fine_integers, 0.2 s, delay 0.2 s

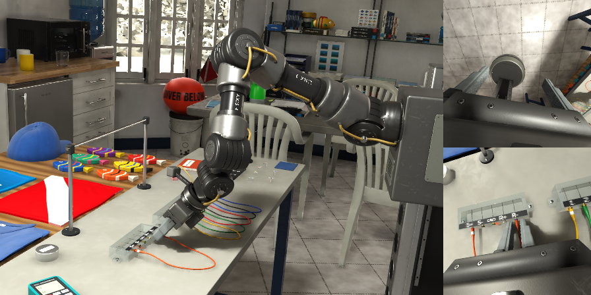R 305 -714 24, -9 -61 -79, -99 14 0, 14. L 484 -42 322, 0 0 -100, 0 -100 0, 110. Camera 1433 -368 565, -95 -18 -26, -20 98 7
30458,-71405,2432,16899,-19439,5866,1445,48377,-4235,32248,-31408,3,9,11000

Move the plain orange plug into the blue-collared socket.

30760,-69484,6148,16895,-19438,5886,5445,48377,-4221,32254,-31413,4,5,11000
